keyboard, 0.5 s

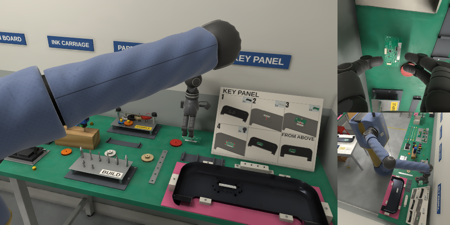R 116 637 1059, 0 100 -1, -24 0 -97, 49, tips 0 -37 160, 15 34 161, -15 34 160. Base. Camera 680, 1 45 89, 100 -2 0

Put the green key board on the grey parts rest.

> d3 f18 w2
